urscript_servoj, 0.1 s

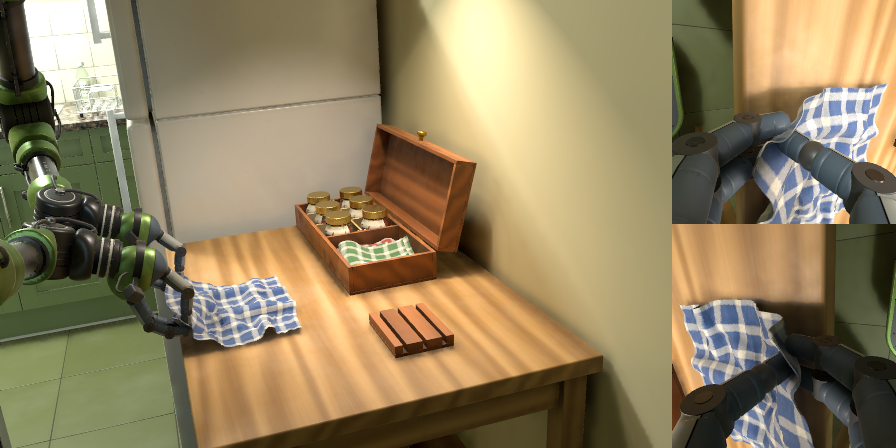R joints -80 -35 111 -74 -77 -79, 281 -85 46, 52 0 -85, -85 0 -52, 0, tips 0 1 142, 12 9 145, -12 8 145. L joints -79 -37 112 -75 -75 -79, 282 98 46, 53 0 -85, 85 -1 53, 0, tips 0 3 141, 12 -5 143, -12 -4 144. Torso joints 705. Base. Camera 263 -1073 522, 26 91 -33, 95 -29 -7
servoj([-1.4031, -0.6100, 1.9357, -1.2925, -1.3432, -1.3838]) # right
rq_move(255) # right
set_thumb([0.000, 0.001, 0.142]) # right
set_index([0.012, 0.009, 0.145]) # right
set_middle([-0.012, 0.008, 0.145]) # right
servoj([-1.3779, -0.6482, 1.9515, -1.3057, -1.3032, -1.3710]) # left
rq_move(255) # left
set_thumb([0.000, 0.003, 0.141]) # left
set_index([0.012, -0.005, 0.143]) # left
set_middle([-0.012, -0.004, 0.144]) # left
set_torso([0.705])
set_base([0.000, 0.000, 0.0000])

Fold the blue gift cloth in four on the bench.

servoj([-1.2116, -0.6188, 2.0349, -1.1962, -1.1853, -1.5630]) # right
rq_move(254) # right
set_thumb([0.000, 0.023, 0.127]) # right
set_index([0.012, -0.011, 0.135]) # right
set_middle([-0.012, -0.012, 0.135]) # right
servoj([-1.1680, -0.6556, 2.0515, -1.2049, -1.1278, -1.5643]) # left
rq_move(254) # left
set_thumb([0.000, -0.015, 0.130]) # left
set_index([0.012, 0.009, 0.136]) # left
set_middle([-0.012, 0.013, 0.135]) # left
set_base([0.000, 0.000, -0.0001])
